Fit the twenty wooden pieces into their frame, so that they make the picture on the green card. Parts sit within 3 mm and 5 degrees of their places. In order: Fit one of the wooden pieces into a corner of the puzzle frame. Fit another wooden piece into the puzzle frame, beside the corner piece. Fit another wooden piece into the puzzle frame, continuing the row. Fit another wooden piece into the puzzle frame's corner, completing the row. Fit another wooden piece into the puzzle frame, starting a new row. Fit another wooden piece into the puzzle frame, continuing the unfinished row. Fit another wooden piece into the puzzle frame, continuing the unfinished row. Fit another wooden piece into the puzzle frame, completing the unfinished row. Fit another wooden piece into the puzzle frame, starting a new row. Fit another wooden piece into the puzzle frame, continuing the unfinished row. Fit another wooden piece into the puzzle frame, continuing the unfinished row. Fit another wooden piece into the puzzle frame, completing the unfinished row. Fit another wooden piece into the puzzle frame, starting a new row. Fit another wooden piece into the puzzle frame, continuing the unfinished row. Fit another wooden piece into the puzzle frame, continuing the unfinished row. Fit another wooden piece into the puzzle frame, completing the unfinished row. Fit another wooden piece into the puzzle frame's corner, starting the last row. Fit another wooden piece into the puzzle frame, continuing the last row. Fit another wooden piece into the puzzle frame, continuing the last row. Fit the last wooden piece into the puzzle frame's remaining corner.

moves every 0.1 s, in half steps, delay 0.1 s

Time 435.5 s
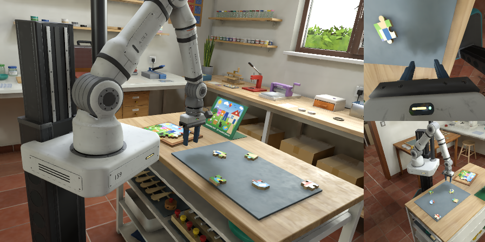C518 R521615511500600501427500432050e491472482

R555500378498512499500
R556500380498514499500
R555500382498514499500
R554500384498512499500
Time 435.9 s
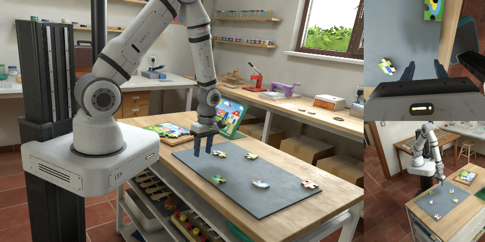C518 R531615486500600501421500439050e498471467

R548504396498512499500
R542510413498510499500
R529516438498508499500
R520518461
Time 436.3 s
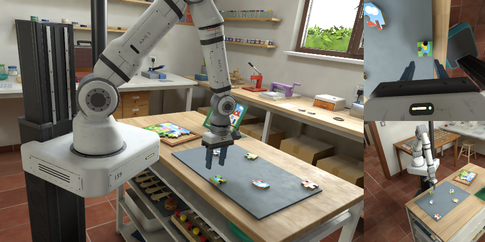C518 R540616466500600500417500445050e504473456

R510516480
R505512494
hold
R500502500
